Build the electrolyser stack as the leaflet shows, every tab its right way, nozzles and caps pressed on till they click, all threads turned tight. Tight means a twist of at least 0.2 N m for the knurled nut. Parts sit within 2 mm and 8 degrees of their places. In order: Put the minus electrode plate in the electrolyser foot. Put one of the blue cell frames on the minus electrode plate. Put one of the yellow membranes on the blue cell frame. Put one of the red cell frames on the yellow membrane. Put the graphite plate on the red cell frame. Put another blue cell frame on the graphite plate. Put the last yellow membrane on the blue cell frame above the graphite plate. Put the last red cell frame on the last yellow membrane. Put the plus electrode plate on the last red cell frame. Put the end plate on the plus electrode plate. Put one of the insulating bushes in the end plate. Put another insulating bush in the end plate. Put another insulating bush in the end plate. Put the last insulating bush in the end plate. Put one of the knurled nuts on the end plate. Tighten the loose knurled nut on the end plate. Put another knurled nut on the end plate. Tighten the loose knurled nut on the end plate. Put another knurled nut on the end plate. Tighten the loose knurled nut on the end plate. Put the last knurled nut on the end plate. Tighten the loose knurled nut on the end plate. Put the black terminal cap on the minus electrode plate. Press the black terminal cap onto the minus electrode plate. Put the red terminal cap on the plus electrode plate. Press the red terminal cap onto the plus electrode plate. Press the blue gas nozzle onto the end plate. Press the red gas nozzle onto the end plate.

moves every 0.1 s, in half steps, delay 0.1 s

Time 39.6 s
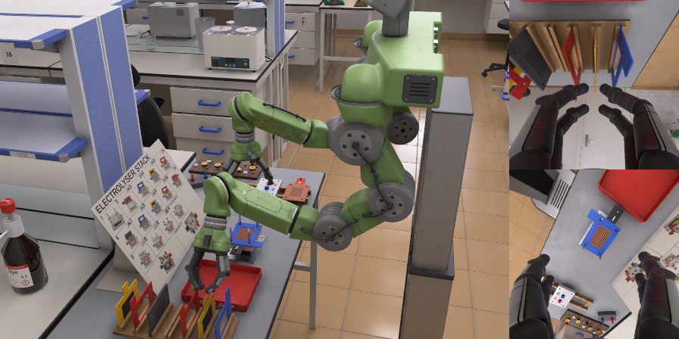C528 R485708618500600500405500468126t518426647i518574647m482574647r482426646e559671621 L459728520483584448596501471015t518515647i518484646m482485646r482515646e543692530

hold
hold
hold
L501510494e503492499
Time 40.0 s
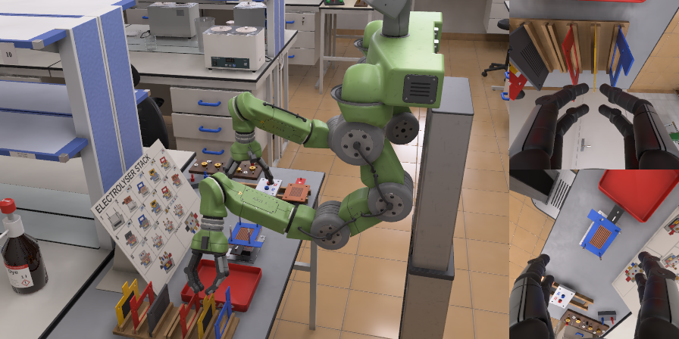C528 R486708618500600500405500468126t518426647i518574647m482574647r482426646e559671621 L459728519486585450596500473015t518515647i518484646m482485646r482515646e541691531

L499520488
L498526486
L499528484499500502500
L500522487
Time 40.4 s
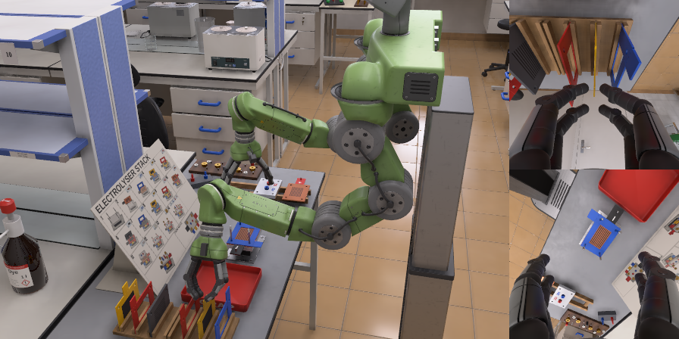C528 R485708618500600500405500468126t518426647i518574647m482574647r482426646e559671621 L458734516486585449596500473015t518515647i518484646m482485646r482515646e541691530

L501518489
hold
L501502498
hold
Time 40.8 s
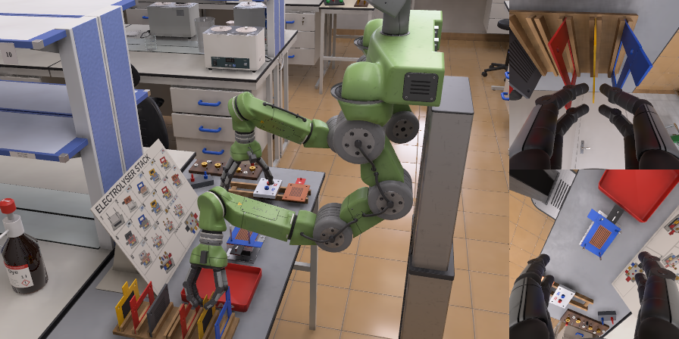C528 R485708618500600500405500468126t518426647i518574647m482574647r482426646e559671621 L458736515485585449596500473015t518515647i518484646m482485646r482515646e542692530

hold
Lt500497500i500502500m500502500r500498500
Lt500495500i500504500m500505500r500495500
hold
Lt500495500i500504500m500505500r500495500
Lt500495500i500504500m500505500r500495500
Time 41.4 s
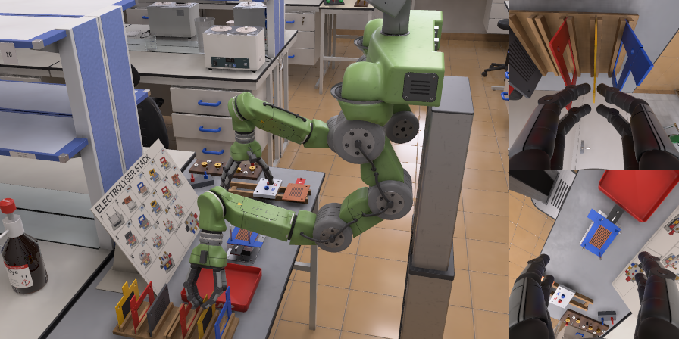C528 R485708618500600500405500468126t518426647i518574647m482574647r482426646e559671621 L458736515485585449596500473007t518511647i518487646m482489647r482511647e542692530

Lt500495500i500504500m500505500r500495500
Lt500496500i500504500m500505500r500495500
Lt500499500i500501500m500502500r500498500
Lt500491496i500513494m500513494r500487494
Lt500483490i500525486m500525485r500475485
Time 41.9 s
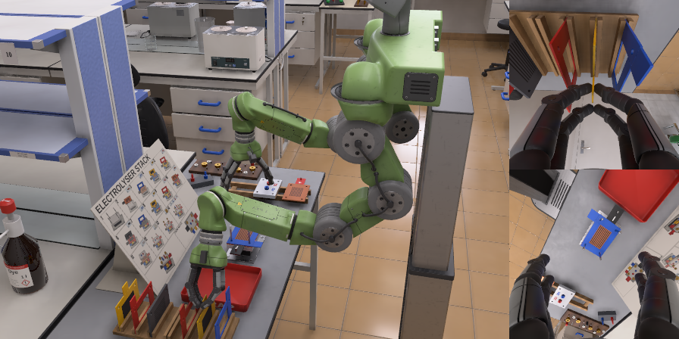C528 R485708618500600500405500468126t518426647i518574647m482574647r482426646e559671621 L458736515485585449596500473000t518506647i518491647m482494647r482506647e542692530

Lt500477485i500533478m500533477r500467477
Li500532479
Li500533479
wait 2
L502484501
L502472501
L502464501
